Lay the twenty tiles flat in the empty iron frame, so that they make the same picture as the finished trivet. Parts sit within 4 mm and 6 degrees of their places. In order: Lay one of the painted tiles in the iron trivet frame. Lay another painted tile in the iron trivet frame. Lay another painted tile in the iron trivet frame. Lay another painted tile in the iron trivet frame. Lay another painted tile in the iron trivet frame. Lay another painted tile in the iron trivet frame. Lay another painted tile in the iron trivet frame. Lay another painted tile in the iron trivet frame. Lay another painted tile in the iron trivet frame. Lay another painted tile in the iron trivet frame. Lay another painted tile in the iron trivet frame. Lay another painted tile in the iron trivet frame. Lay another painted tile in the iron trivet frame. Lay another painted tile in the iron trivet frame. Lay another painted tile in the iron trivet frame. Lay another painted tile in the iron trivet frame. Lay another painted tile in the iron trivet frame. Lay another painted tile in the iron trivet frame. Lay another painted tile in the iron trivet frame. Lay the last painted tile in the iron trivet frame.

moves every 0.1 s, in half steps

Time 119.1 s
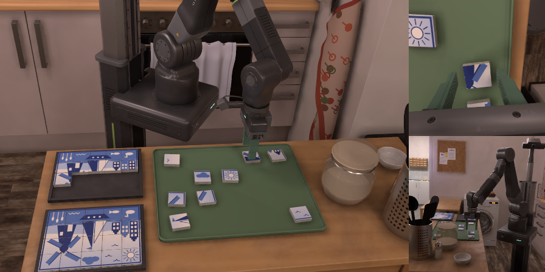C536 R542697500499600500483500598055e518564551

R521500505500492500500
hold
hold
hold
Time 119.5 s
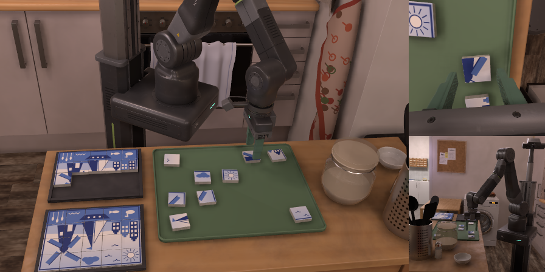C536 R544697501499600500480500598055e519565552

hold
hold
R498500502
R496500501
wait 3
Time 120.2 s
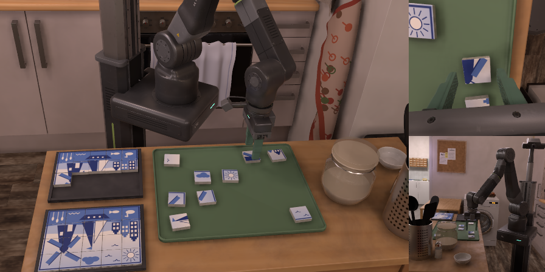C536 R544697501500600500481500598055e519565552

R500510500
R500522502
R498522502
R498516502500498498483
